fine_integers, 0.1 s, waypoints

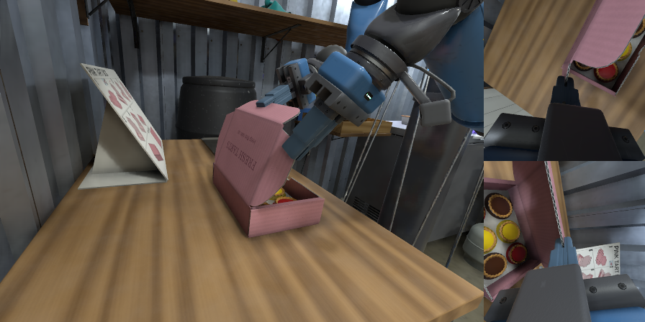R 544 -86 1030, 88 6 -46, 47 -8 88, 2. L 599 69 986, 34 -42 -84, -94 -15 -30, 2. Base. Camera 834 295 1068, -51 -80 -32, -85 52 7
54430,-8577,103012,16133,15462,10452,178,59923,6918,98556,21628,-19872,8528,171,0,0,0

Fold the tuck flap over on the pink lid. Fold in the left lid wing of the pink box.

54259,-8473,101812,13007,13161,11928,0,59965,6982,98579,21644,-19854,8438,31,-7,-76,-2
